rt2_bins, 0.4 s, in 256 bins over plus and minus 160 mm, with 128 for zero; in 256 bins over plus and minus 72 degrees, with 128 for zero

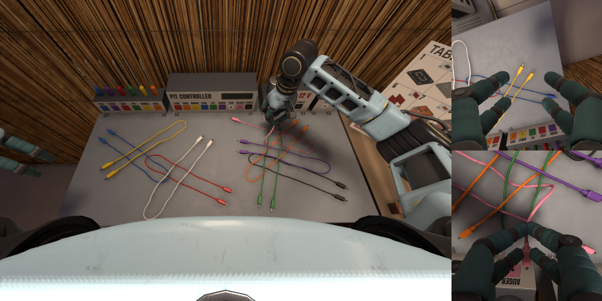R 481 -169 73, 0 1 -100, -12 99 1, 0, tips 18 -4 130, 19 5 132, -19 10 130, -19 -11 130. L 255 422 216, 0 0 -100, 30 95 0, 40, tips 19 28 131, 19 -28 131, -19 -28 131, -19 28 131. Base. Head 0 63. Camera 115 1 543, 45 0 -89, 0 -100 0

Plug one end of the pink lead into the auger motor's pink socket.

0 140 122 110 128 128 124 255 128 128 128 128 128 128 128 128 128 128 128 128 128 128 128 128 128 128 164 128 128 128 128 128 128 128 128 128 128 128 128 128 128 128 128 128
